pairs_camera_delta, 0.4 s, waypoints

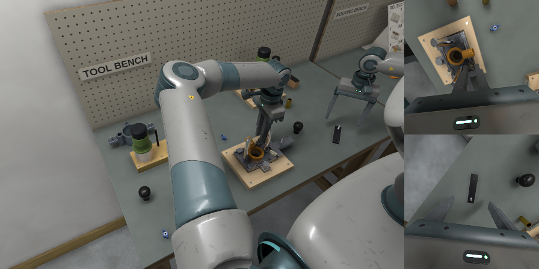R 560 -62 1042, 0 70 71, -90 -31 30, 104. L 216 3 959, -1 71 71, -31 -67 67, 22. Base. Camera 761, 0 -70 -71

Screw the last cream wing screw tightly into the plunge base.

L: position x=+0 y=+1 z=+0 rotation rx=-0.1 ry=+6.8 rz=+7.0 grip=-19 | base forward=+0 left=+0 turn_left=+0.0
